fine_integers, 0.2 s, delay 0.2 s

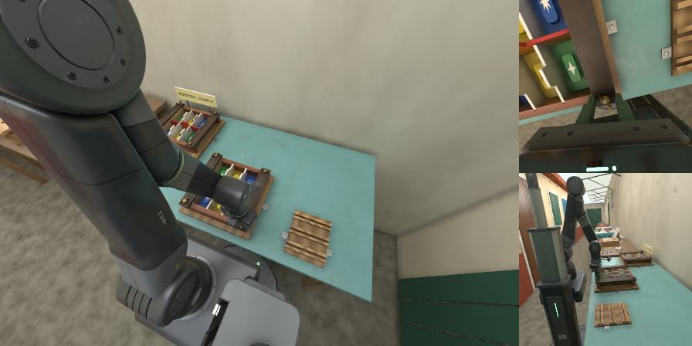R -10 -231 90, 0 1 -100, -99 17 0, 35. Base. Head -68 56. Camera -145 -68 710, 21 -52 -83, -93 -37 0
-1036,-23092,9010,-20184,24000,110,3539,0,0,0,-11926,9785

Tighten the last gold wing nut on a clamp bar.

-961,-23635,16021,-20185,24002,82,8091,4,3,1,-11912,9781
